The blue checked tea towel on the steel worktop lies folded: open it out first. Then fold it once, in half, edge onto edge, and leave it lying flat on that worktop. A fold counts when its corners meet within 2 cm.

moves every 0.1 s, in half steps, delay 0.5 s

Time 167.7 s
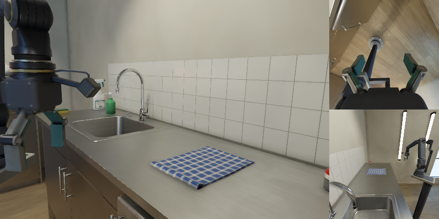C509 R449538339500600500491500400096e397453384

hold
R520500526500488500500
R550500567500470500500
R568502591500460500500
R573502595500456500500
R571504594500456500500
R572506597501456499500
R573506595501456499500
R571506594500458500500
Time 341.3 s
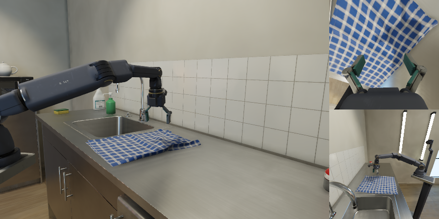C509 R494559500506599514594499466096e450504429

R502498540501424474500
R502498540499424472500e499510510
R501498541497424470500
R504498541497424470500
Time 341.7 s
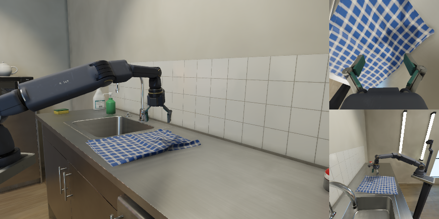C509 R494559503508598516598494483096e450504429

R504498541496424469500
R502498540493426469500
R502498540491426465500
R502498542490426464500
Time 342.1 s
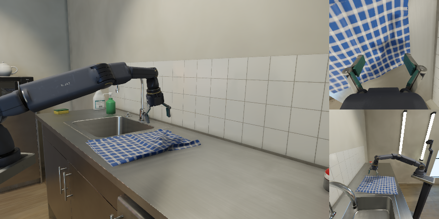C509 R494558512516596523588475541096e449506433

R505498539490428464500
R502498540488430462500e495516514
R502498540487430461500
R502498540485430460500
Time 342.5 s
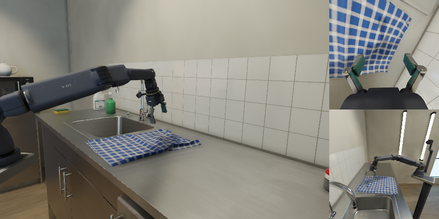C509 R495558521523593530544463582096e448508437

R505498537485436460500
R503498524490462475500
R500500508497488492500
hold
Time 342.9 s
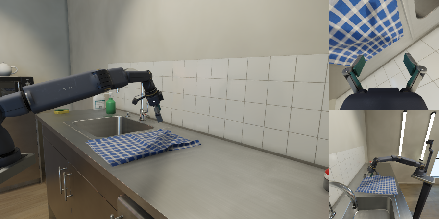C509 R495557530530588537483467593096e446511441

hold
R503516511508490491460
R503530524516478482460
R500538527517474478460
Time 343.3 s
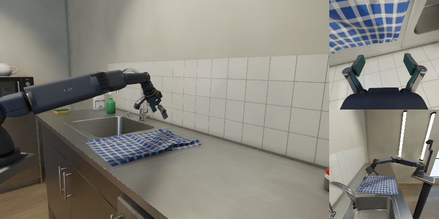C509 R496557536535584541444484581096e443513446

R501536528516474477500
R501538528516476477460
R501536528517478475460e514532488
R501538528516478474460
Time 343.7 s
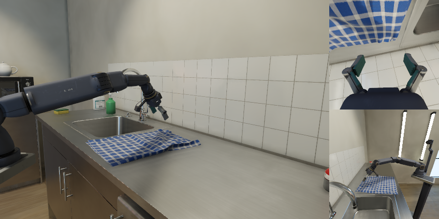C509 R496560538537581547438483577096e445513444

R501536528516480474460
R500530524513484477460
R500524518509488481460
R499512510505494488468
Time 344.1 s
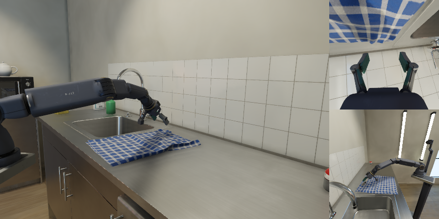C509 R497568545540567563422488562073e449518440

R500504503
hold
hold
R505510510503500500500
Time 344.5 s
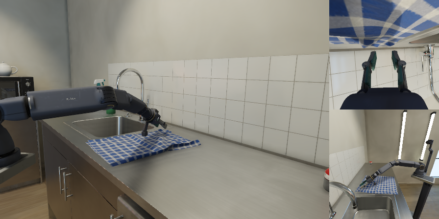C509 R497575550541552575413498549036e450525440

R509518517
R510520519
R510514519501500499500
R508510518
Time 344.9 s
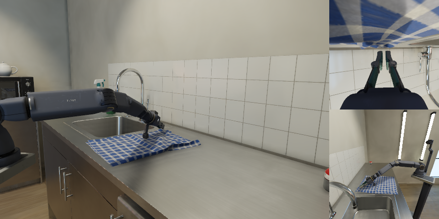C509 R497576551541550576412500548008e450527440

R505510515
R503506511
R502506504
hold
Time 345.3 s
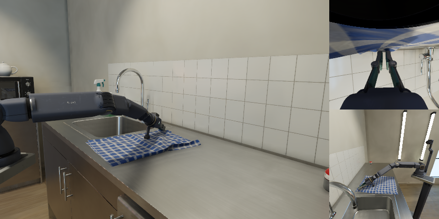C509 R498580555541548577412499548008e447530444

R500504500
hold
hold
R498490496499500501500
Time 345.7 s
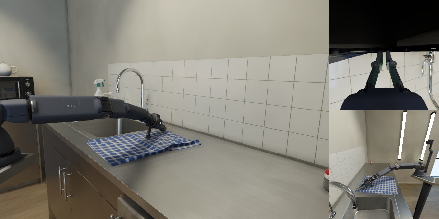C509 R499581557542548577412500548008e444535449

R495474490496500502500
R489462474e528448463
R479462457499500501500e537436441
R483474466
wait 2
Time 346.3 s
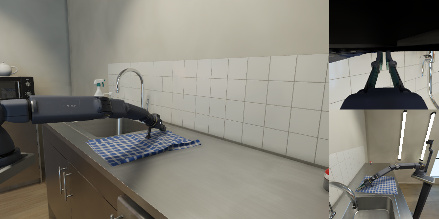C509 R499581557542548577412499548008e444534448

hold
R496464469488510516540e503458481
R490430440478520534540e505424464
R487420421472524540540e502420459
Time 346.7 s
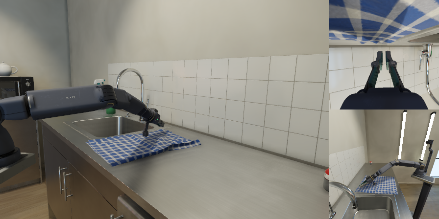C509 R496573551541549576412500548008e450523440

R487422410472530543540e498430460
R492428398474534541540
R500436390475536537540
R508444386478536531540
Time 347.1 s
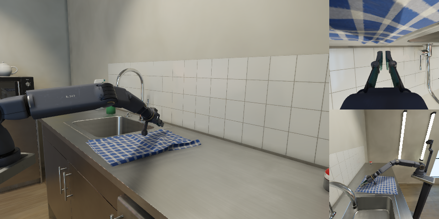C509 R496573550541551575413499549008e450520438

R514450383480538528540
R518456382481540524540e495462452
R519460380483538519540e495468452
R521464379485538516540e493468448
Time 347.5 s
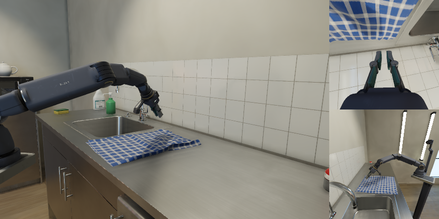C509 R494555531536575555428485567013e450503428

R522468377487538515535
R520474376488538516500
R517480373491538516500
R513486372494538513500
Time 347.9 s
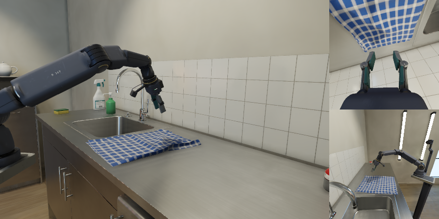C509 R496542503529591531457484589052e449492418

R510490372495538514500e486482428
R507494372495536514500e485488430
R503494374496536513500e480486433
R502494372498536511500e475486435
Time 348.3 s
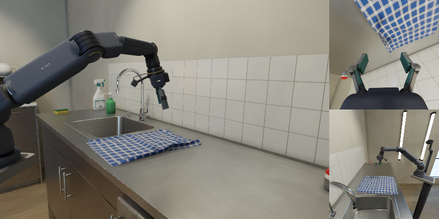C509 R500535476524596514485489598087e447485405

R500496374498534511500
R498496374498532511500
R498498374498532511500
R496498376498532511500
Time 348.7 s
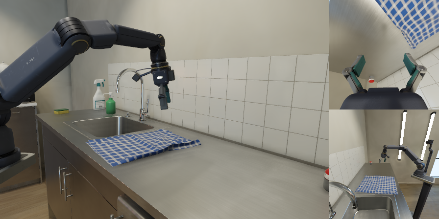C509 R503532448516598506514492599096e443481390

R493498376499532510500e475502450
R491500390500528508500e478504453
R494500411500522506500e483506466
R496500445499512504500
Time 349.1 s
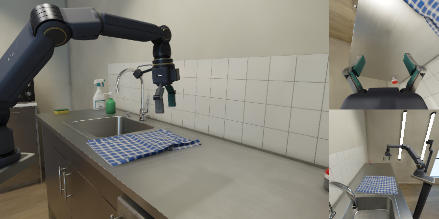C509 R503531420509600502540495592096e437478376

R500500479499504501500
hold
hold
R499502501
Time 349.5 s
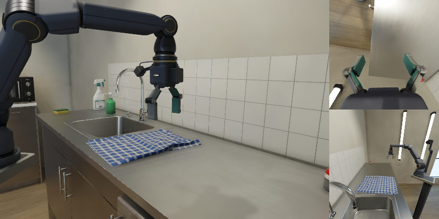C509 R501531394501600501561498580096e431478365

hold
R502502513501508501460
R510510552504532504460
R516518590507552504460
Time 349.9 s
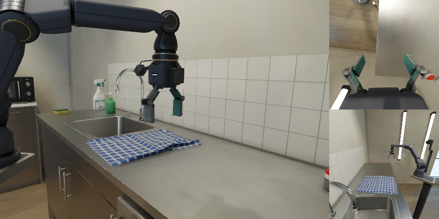C509 R501531386500600501565500576096e430478362

R517522604507558504500
R517526607507560504500
R519528611509562502460
R517528612507560501460
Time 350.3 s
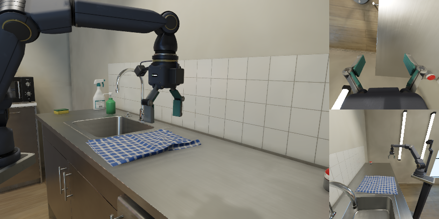C509 R501531387500600501566500575096e431478363

R517530612507558501460e531518558
R517530612507556501460e530522559
R517532612508554500465e526522564
R517530615508552497500e522522568
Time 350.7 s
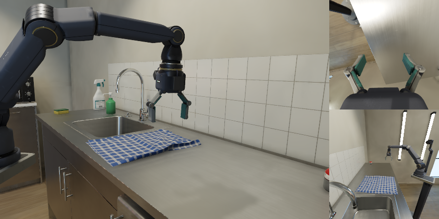C509 R504535406498600506589500545092e438480374

R517528615508550494500
R516526614508548491500
R516524614509546490500
R516524614511544488500
